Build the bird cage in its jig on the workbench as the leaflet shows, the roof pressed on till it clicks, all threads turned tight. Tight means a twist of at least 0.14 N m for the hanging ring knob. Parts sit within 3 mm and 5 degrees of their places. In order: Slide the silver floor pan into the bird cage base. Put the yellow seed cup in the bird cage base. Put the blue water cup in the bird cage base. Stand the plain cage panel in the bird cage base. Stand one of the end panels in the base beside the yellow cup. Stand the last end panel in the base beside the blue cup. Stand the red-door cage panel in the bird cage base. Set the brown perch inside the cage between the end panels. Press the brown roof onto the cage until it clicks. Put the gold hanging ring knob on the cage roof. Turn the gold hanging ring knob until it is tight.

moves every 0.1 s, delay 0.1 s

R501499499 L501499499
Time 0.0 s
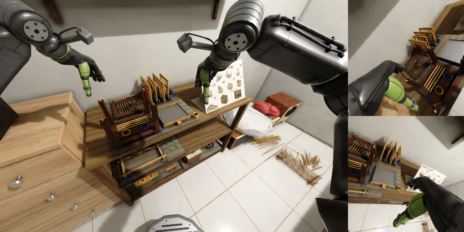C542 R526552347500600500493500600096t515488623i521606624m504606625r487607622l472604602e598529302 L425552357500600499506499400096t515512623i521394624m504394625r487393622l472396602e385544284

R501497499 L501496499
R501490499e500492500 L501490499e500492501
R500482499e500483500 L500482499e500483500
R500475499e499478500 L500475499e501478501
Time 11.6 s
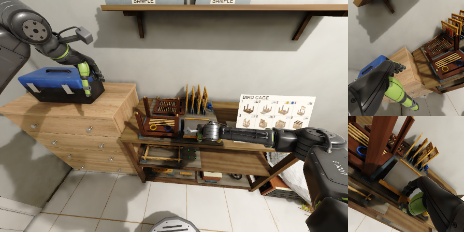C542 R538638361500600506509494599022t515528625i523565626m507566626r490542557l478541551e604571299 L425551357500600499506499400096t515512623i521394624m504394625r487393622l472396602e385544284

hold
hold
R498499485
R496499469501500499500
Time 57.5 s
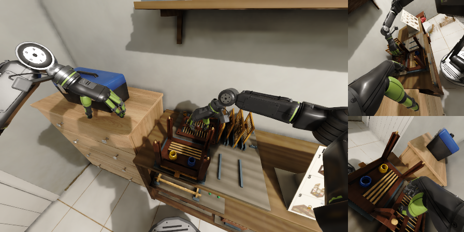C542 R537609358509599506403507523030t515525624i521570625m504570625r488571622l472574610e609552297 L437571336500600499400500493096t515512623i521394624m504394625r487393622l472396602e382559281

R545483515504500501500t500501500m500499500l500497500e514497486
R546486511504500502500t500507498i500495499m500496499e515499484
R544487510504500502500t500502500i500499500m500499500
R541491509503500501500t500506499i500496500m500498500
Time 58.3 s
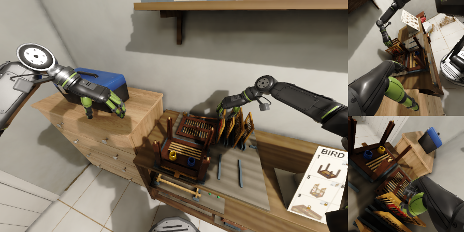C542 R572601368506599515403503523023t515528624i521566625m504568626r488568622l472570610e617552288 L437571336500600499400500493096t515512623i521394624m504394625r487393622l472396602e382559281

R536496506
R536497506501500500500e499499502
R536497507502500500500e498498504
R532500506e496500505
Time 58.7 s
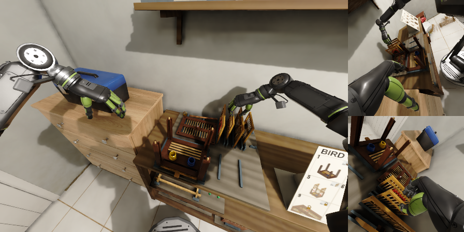C542 R590600372505599517403501523026t515526625i521567625m504568626r488568622l472570610e618553287 L437571336500600500400500493096t515512623i521394624m504394625r487393622l472396602e382559281

R523508503
R512510501
hold
R500500499
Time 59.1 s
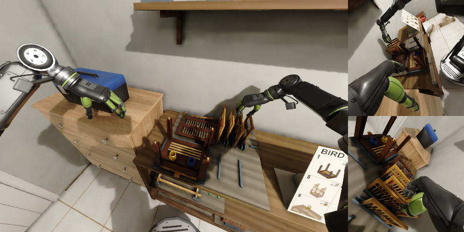C542 R599603374504598517403500523026t515526625i521567625m504568626r488568622l472570610e616554289 L437571336500600499400499493096t515512623i521394624m504394625r487393622l472396602e381559281

hold
hold
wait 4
R499498499
R498498499
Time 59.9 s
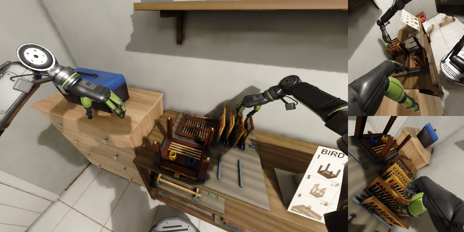C542 R599603374505598517403501523026t515526625i521567625m504568626r488568622l472570610e616554289 L437571336500600499400499493096t515512623i521394624m504394625r487393622l472396602e382559281

hold
hold
hold
R498505498
R498511497501500501500
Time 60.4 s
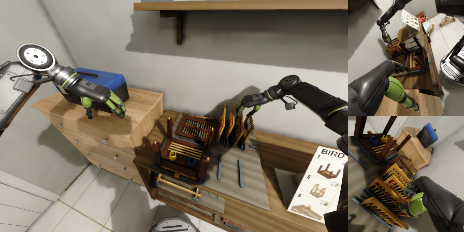C542 R598603374505598517403501523026t515526625i521567625m504568626r488568622l472570610e616554289 L437571336500600499400500493096t515512623i521394624m504394625r487393622l472396602e382559281

R499514498
R499514499
R499508499
hold
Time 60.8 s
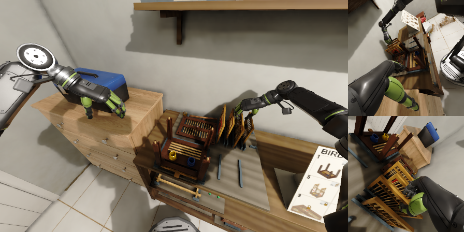C542 R598609374504598518403500523026t515526625i521567625m504568626r488568622l472570610e617557288 L437571336500600499400499493096t515512623i521394624m504394625r487393622l472396602e381559281

hold
hold
R499499499
Rt500506499i500496500m500494499r500495500l500495500
hold
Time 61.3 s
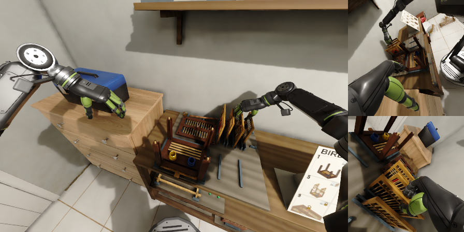C542 R598610374504598518403500523026t515526625i521567625m504568626r488568622l472570610e617557288 L437571336500600499400500493096t515512623i521394624m504394625r487393622l472396602e382559281

Rt500505500i500495500m500494500r500494500l500494500
Rt500503500i500495500m500495500r500494500l501494500
Rt500503500i500495500m500495500r500495500l501494500
Rt500504500i500495500m500495500r500494500l500494500
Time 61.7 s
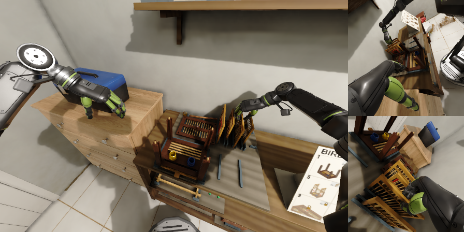C542 R598610374504598518403500523014t515532624i521562625m504561625r488561622l472563610e617557288 L437571336500600499400499493096t515512623i521394624m504394625r487393622l472396602e382559281

Rt500504500i500495500m500495500r500494500l500494500
Rt500504500i500495500m500495500r500494500l500494500
Rt500499500m500495500r500495500
Rt500504499i500498499m500500499r500496500l500497499
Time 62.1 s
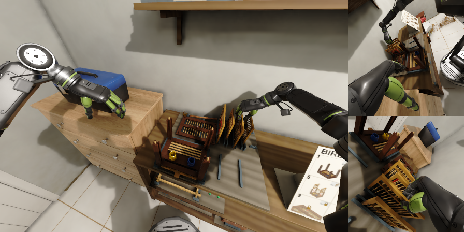C542 R598610374504598518403500523005t515535625i521557626m504555626r488554622l472556610e617557288 L437571336500600499400500493096t515512623i521394624m504394625r487393622l472396602e382559281

Rt501509497i499497498m500500499
Rt501514496i499496498m500500499l500499500
Rm500498499r500498499
Ri500494498m500497499r500496498l500499500
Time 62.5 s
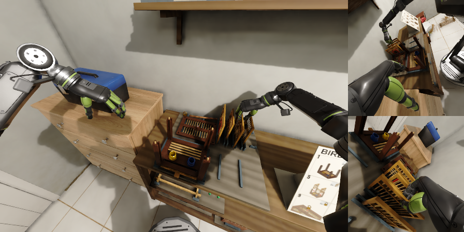C542 R598610374504598518403500523003t515536624i521556625m504554625r487552622l472552609e617557288 L437571336500600499400500493096t515512623i521394624m504394625r487393622l472396602e382559281

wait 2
R498485498500501500500
R496471496500502500500
R489462490499506499500
R482460482498511497500e513482481
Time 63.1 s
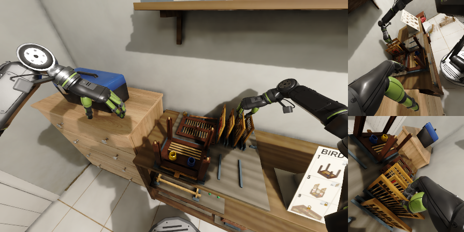C542 R597603373505598518403500525003t515536624i521555625m504554625r487552622l472552609e619554285 L437571336500600499400499493096t515512623i521394624m504394625r487393622l472396602e381559280

R477459477497514497500e513480479
R474461476497515497500
R473462477496516498500
R472462478496517498500
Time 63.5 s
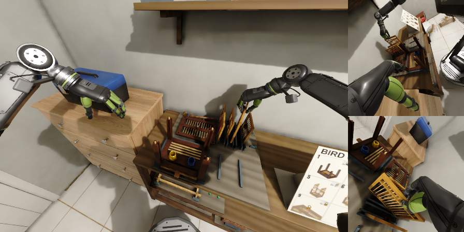C542 R589588365512598513409505542003t516536624i521556625m504554625r487550622l472552609e623547279 L437571336500600499400499493096t515512623i521394624m504394625r487393622l472396602e382559281

R470463480495518499500
R467464483495519500500
R464465486495520501500t499511496
R462467488495522502500e488479513
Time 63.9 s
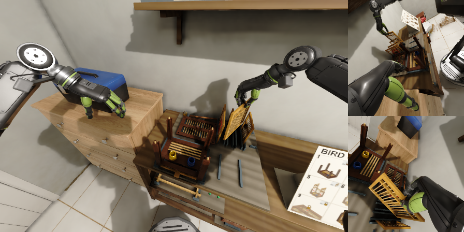C542 R574570355515599501426511566003t516536624i521556625m504554625r487550622l472552609e622540279 L437571336500600499400499493096t515512623i521394624m504394625r487393622l472396602e382559281

R460471491497523503500e485477515
R458475493499524502500
R458480495500524501500
R457484497502524501500
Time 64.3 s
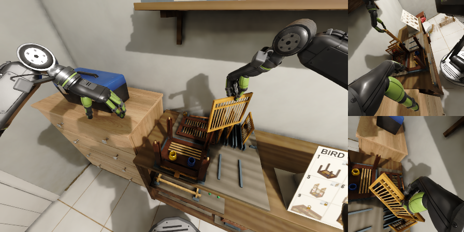C542 R559560352512599494448512585003t516536624i521556625m504554625r487550622l472552609e617533283 L437571336500600499400499493096t515512623i521394624m504394625r487393622l472396602e382559281

R456490499504524499500
R456493501505524498500e464474523
R456495502506523497500e457472523
R457496503506523496500e450475523
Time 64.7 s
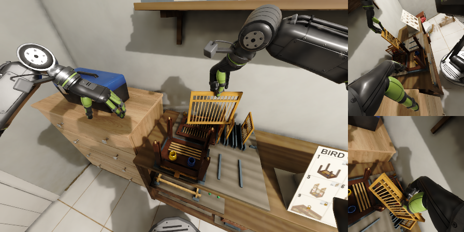C542 R537555352511599495486506599003t516536624i521556625m504554625r487550622l472552609e600519295 L437571336500600499400499493096t515512623i521394624m504394625r487393622l472396602e382559281

R460498502505521495500e448480521
R465501502504518496500e450485518
R478507501502512498500e467494512
R491513499501506499500t498511496
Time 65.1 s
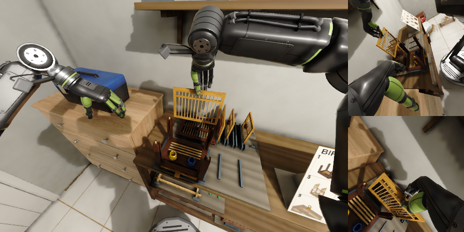C542 R523555354517599498513500599003t516536624i521556625m504554625r487550622l472552609e584513302 L437571336500600499400500493096t515512623i521394624m504394625r487393622l472396602e382559281

R500510499
hold
hold
hold
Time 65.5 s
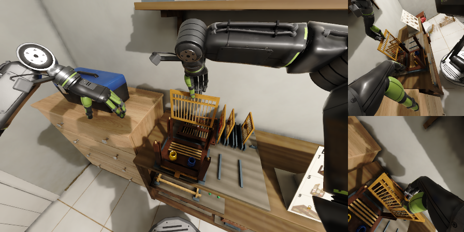C542 R520559354517598497518499598003t515536624i521556625m504554625r487550622l472552609e580514304 L437571336500600499400500493096t515512623i521394624m504394625r487393622l472396602e382559281

hold
hold
hold
hold
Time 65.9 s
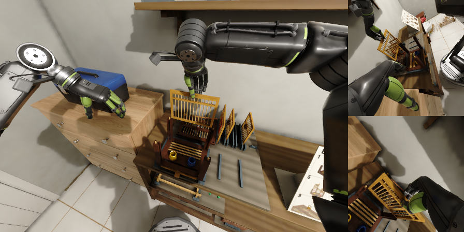C542 R520559354517598497518499598003t515536624i521556625m504554625r487550622l472552609e580514304 L437571336500600499400500493096t515512623i521394624m504394625r487393622l472396602e382559281

hold
hold
R503499498
hold
R503499499
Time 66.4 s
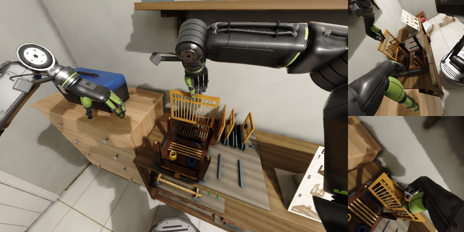C542 R520559354517598497518499598003t515536624i521556625m504554625r487550622l472552609e581514304 L437571336500600499400500493096t515512623i521394624m504394625r487393622l472396602e382559281

hold
hold
R501501499500498502500
R501503499501497503500
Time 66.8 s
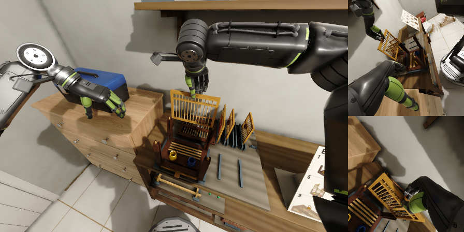C542 R520559354516599498517500599003t515536624i521556625m504554625r487550622l472552609e582514303 L437571336500600499400500493096t515512623i521394624m504394625r487393622l472396602e382559281

R502505499501497503500
R502505499
R502504499500500500500
R501503499
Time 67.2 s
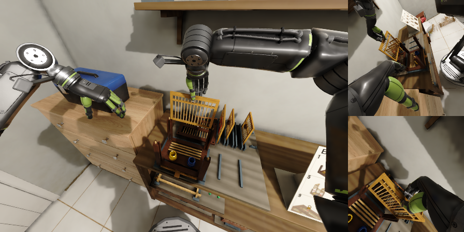C542 R521561354514599499514499599003t515536624i521556625m504554625r487550622l472552609e584516303 L437571336500600499400500493096t515512623i521394624m504394625r487393622l472396602e382559281

R500504499
R500505499
R501503498
hold
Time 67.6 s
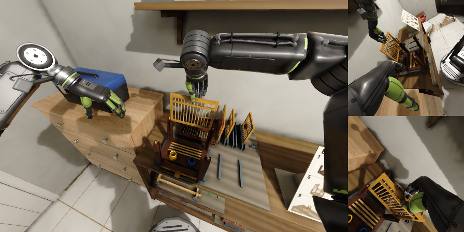C542 R520564354515599499515499599003t515536624i521556625m504554625r487550622l472552609e584517304 L437571336500600499400500493096t515512623i521394624m504394625r487393622l472396602e382559281

Rt497511496
hold
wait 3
R501513499
R501529499
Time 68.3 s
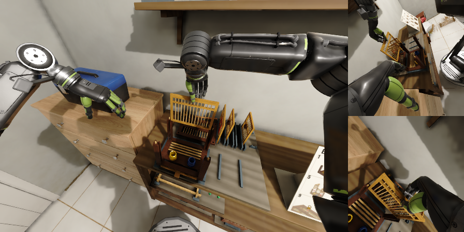C542 R520564354514599499515499599003t515536624i521556625m504554625r487550622l472552609e584518305 L437571336500600499400500493096t515512623i521394624m504394625r487393622l472396602e382559281

R501540499e500515508
R501545499e499517508
R501547499e499521509
R501547498e498523510
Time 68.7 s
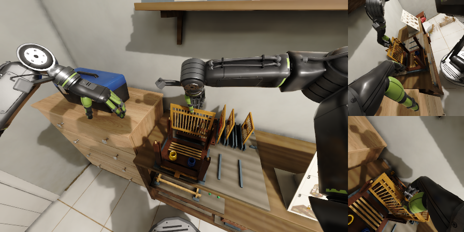C542 R520580354514599499515499599003t515536624i521556625m504554625r487550622l472552609e584523307 L437571336500600500400500493096t515512623i521394624m504394625r487393622l472396602e382559281

R501542498e497521509
R501536499e497518507
R501526499
R501516499
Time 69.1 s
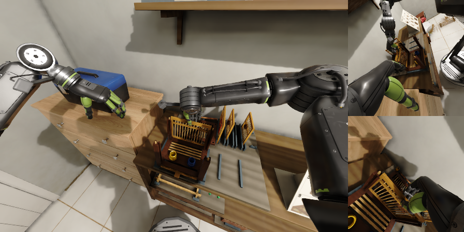C542 R520599354514599499515499599003t515536624i521556625m504554625r487550622l472552609e583532311 L437571336500600499400500493096t515512623i521394624m504394625r487393622l472396602e382559281

R501507498
hold
R501500499
hold
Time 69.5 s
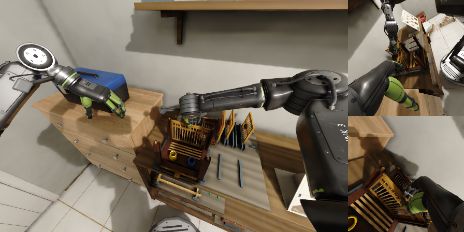C542 R520603355514599499515499599003t515536624i521556625m504554625r487550622l472552609e583534312 L437571336500600500400500493096t515512623i521394624m504394625r487393622l472396602e382559281

Rt499508497i499495498m500499499r501499500
Rt500503500i500498500m500499500r500499500
Rt500499500i500501500m500501500r500501500l500501500
Rt500497500i500503500m500503500r500503500l500504500
Rt500495500i500505500m500506500r500504499l499506500
Rt500492500i500509500m500511500r500512500l500511500
Rt500495500i500507500r500510499l500512500
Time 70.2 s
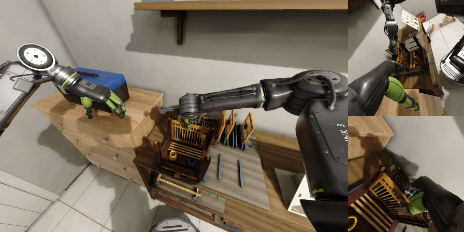C542 R520604354514599499515499599012t514532624i521560626m504558625r487554621l472556609e583534312 L437571336500600499400500493096t515512623i521394624m504394625r487393622l472396602e382559281

Ri500504500r500510500
Rl501505500
hold
hold
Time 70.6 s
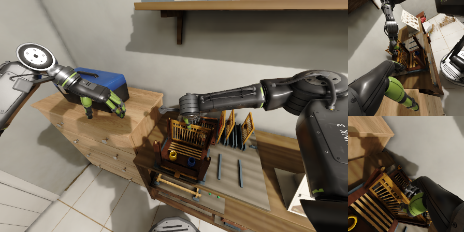C542 R520604354514599499515499599023t515528624i521566626m504566625r487565621l473567609e583534312 L437571336500600499400500493096t515512623i521394624m504394625r487393622l472396602e382559281

hold
hold
R504486500500502501500t500498500i500501500m500502500r500502500l500502500
R511475502500507501500
R527480508501518503500r500502500
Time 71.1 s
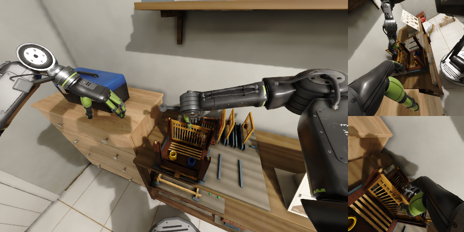C542 R522598355514599498519499598025t514527624i521566626m504567625r487567621l473569609e584532310 L437571336500600499400500493096t515512623i521394624m504394625r487393622l472396602e382559281

R543492514502528506500i500501500l500501500e518500492
R552499517502533507500e520504492
R553501517503534506500e518507493
R552502516504534505500e514507494
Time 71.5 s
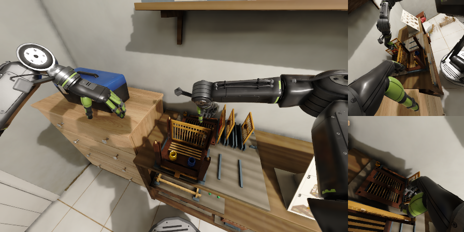C542 R542597362503600498561500579026t514526624i521567626m504568625r487568621l473570609e592534307 L437571336500600500400500493096t515512623i521394624m504394625r487393622l472396602e382559281

R551502516505534504500
R550500516505533503500
R550501516505533502500
R549501515506534501500e501506501
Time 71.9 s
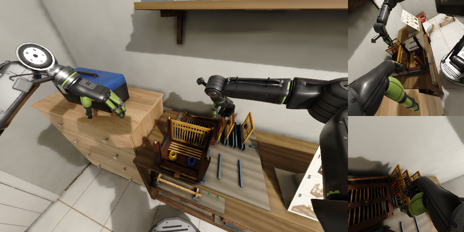C542 R561597369497600504590501545026t514526624i521567626m504568625r487568621l473570609e597536305 L437571336500600500400500493096t515512623i521394624m504394625r487393622l472396602e382559281

R545502514506533501500e497504503
R541500513506532501500
R536502511506530500500
R527507508505523499500
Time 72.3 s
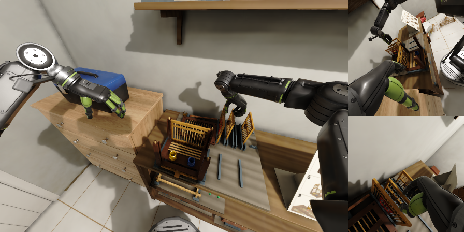C542 R582599376500599514600501491026t514526624i521567626m504568625r487568621l473570609e596540306 L437571336500600500400500493096t515512623i521394624m504394625r487393622l472396602e382559281

R517512504504515499500
R508509501502507499500
hold
R500499499500500500500
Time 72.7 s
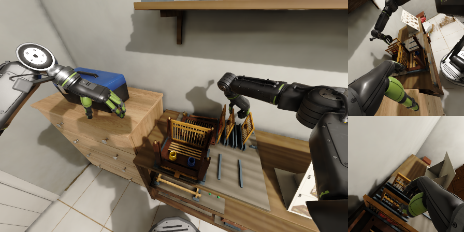C542 R587603377503599517597501477026t514526624i521567626m504568625r487568621l473570609e595543307 L437571336500600499400500493096t515512623i521394624m504394625r487393622l472396602e382559280

hold
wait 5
R499498499
hold
hold
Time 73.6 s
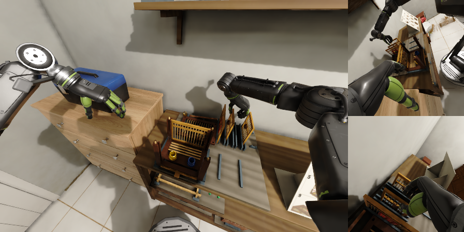C542 R587602378503599517597501477026t514526624i521567626m504568625r487568621l473570609e594543307 L437571336500600499400500493096t515512623i521394624m504394625r487393622l472396602e382559281

hold
R500506499
R500512499
R501515499
R501514499
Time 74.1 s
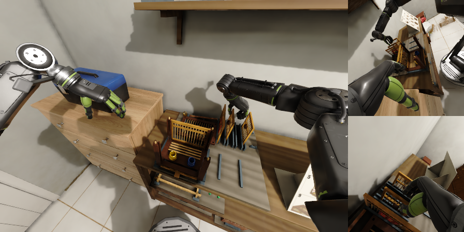C542 R587605378503599517597501477026t514526624i521567626m504568625r487568621l473570609e594544308 L437571336500600499400500493096t515512623i521394624m504394625r487393622l472396602e382559281

R500508498
hold
hold
hold
